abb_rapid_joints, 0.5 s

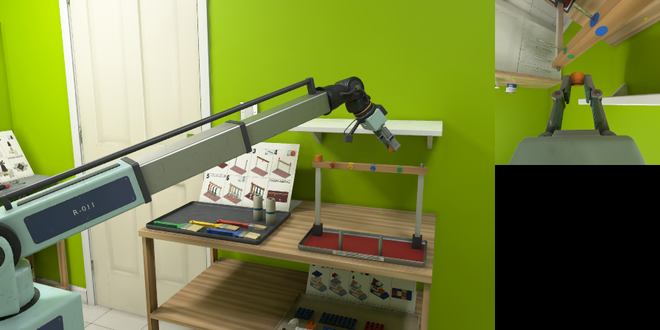R joints 35 106 260 260 -12 -65 -163, 923 -654 1134, 42 -52 -74, 78 63 0, 23. Torso joints 545. Base. Camera -462 -796 1337, 89 41 -19, 41 -91 -2
MoveAbsJ [34.6,105.8,259.9,259.9,-12.1,-65.1,-162.6], vmax, fine, tool0;
g_MoveTo 22.6;
Set_torso [544.9];
Set_base [0.0,0.0,0.0];

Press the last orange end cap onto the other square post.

MoveAbsJ [37.9,103.6,283.1,283.1,-13.1,-62.0,-161.4], vmax, fine, tool0;
g_MoveTo 9.9;
Set_base [0.0,-0.1,0.0];
